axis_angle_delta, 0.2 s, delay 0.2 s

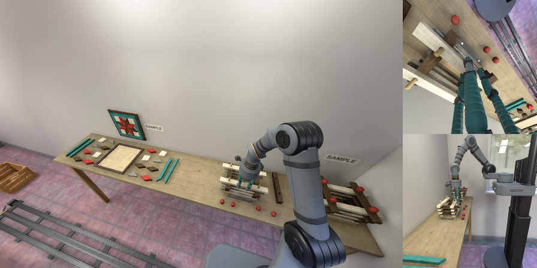R 492 67 128, 0 0 -100, -100 1 0, 40. Base. Camera 21 192 868, 74 21 -64, 27 -96 0

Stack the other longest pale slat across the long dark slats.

position: 0.0 0.0 -0.2; rotation: 0.63 0.54 -0.56 0.1; gripper: 5.2
base: 0.0 0.0 0.0
